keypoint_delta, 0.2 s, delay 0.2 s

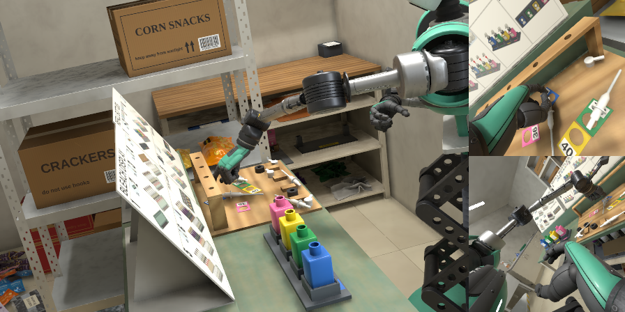R 381 524 1537, 28 1 -96, -96 1 -28, 51, tips 15 14 124, 24 80 126, 6 80 125, -10 40 66, -21 39 60. L -117 666 1549, 1 100 -1, 98 0 22, 0, tips 33 -78 95, 29 -109 121, 5 -40 64, -10 -37 58, -22 -37 55. Base. Camera 707, -6 34 94, 99 17 0

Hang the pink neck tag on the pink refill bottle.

R500500500496500498505500501t500500500i500500500m499499500r500500500l500500500 L499503498499500501499500502t499500500m500500500r500500501l500500500
